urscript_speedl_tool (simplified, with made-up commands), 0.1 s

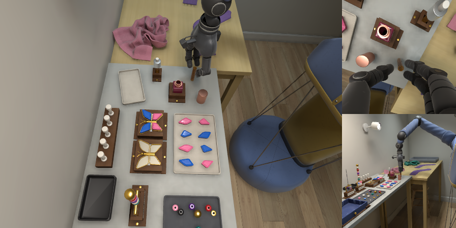R 127 559 516, -2 100 5, -34 -6 94, 24, tips 0 -24 177, 15 23 178, -15 22 178. Camera 637, 5 87 49, 100 -6 0

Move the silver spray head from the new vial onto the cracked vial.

speedl(in_tool([0.016, 0.013, -0.146, 0.00, 0.00, 0.00]), a=5)
rq_move(212)
set_thumb([0.000, -0.019, 0.000])
set_index([0.000, 0.010, 0.000])
set_middle([0.000, 0.019, 0.000])
